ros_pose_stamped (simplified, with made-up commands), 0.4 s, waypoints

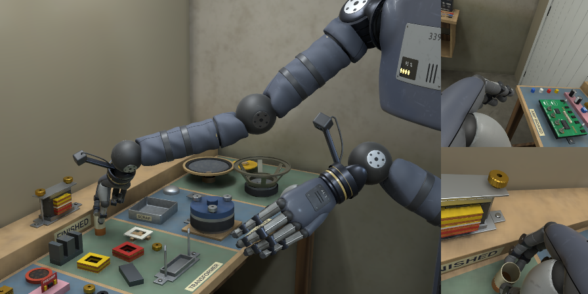R 634 -506 50, 23 -5 -97, -21 -98 0, 21, tips 15 27 124, 24 64 126, 6 63 125, -10 40 63, -21 40 57. L 529 58 243, 53 -60 -60, -78 -62 -7, 96, tips 15 12 123, 21 -106 124, 4 -106 125, -13 -107 122, -28 -104 102. Camera 1009 851 678, -44 -84 -31, -89 46 1
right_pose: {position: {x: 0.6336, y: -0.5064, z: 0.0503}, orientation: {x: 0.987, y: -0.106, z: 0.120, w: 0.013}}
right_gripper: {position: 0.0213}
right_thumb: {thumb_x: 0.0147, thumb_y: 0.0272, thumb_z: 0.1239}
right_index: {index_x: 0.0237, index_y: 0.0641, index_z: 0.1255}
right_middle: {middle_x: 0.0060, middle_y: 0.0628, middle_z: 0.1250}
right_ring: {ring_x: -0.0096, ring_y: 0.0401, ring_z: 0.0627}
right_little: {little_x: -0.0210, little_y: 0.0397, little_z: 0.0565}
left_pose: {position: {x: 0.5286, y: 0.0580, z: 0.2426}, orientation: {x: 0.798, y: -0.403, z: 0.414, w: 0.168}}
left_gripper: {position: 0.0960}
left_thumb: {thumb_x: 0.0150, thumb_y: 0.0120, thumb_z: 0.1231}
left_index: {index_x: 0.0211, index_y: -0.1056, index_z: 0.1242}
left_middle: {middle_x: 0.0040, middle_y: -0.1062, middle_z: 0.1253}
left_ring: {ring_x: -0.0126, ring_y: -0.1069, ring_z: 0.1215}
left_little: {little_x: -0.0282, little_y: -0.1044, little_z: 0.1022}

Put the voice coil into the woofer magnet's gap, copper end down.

right_pose: {position: {x: 0.6336, y: -0.5065, z: 0.0802}, orientation: {x: 0.987, y: -0.106, z: 0.121, w: 0.013}}
right_gripper: {position: 0.0058}
right_thumb: {thumb_x: 0.0153, thumb_y: 0.0341, thumb_z: 0.1224}
right_index: {index_x: 0.0233, index_y: 0.0595, index_z: 0.1245}
right_middle: {middle_x: 0.0060, middle_y: 0.0600, middle_z: 0.1240}
right_ring: {ring_x: -0.0096, ring_y: 0.0406, ring_z: 0.0584}
right_little: {little_x: -0.0211, little_y: 0.0397, little_z: 0.0543}
left_pose: {position: {x: 0.5285, y: 0.0580, z: 0.2427}, orientation: {x: 0.799, y: -0.403, z: 0.414, w: 0.168}}
